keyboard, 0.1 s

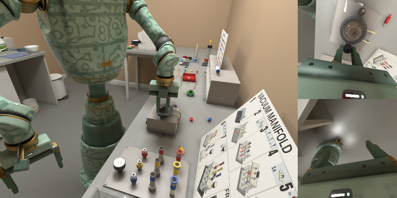R -326 446 319, 0 100 0, -71 0 -70, 110. L 64 365 575, 0 100 -1, 98 0 -18, 25. Base. Camera 1282, 1 48 88, 100 -2 0

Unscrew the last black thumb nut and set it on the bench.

L> q13 x7
